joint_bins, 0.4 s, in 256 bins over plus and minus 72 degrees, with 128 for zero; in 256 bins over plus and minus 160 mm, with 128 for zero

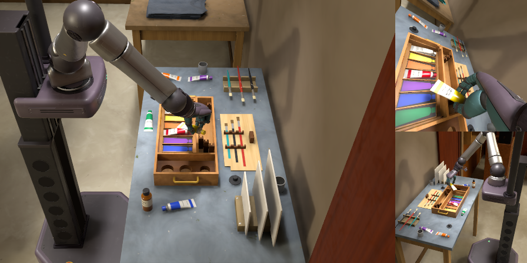R joints 59 48 38 111 31 25 -115, 480 -82 145, 8 0 -100, 58 81 5, 22, tips 16 28 125, 24 66 126, 7 65 126, -10 42 56, -22 42 51. Torso joints 820. Base. Camera 446 -1165 1108, 3 74 -67, 100 -2 2

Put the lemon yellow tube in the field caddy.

108 127 133 137 126 123 120 19 128 128 128 128 128 128 128 128 128 128 128 128 128 128 128 129 128 128 128
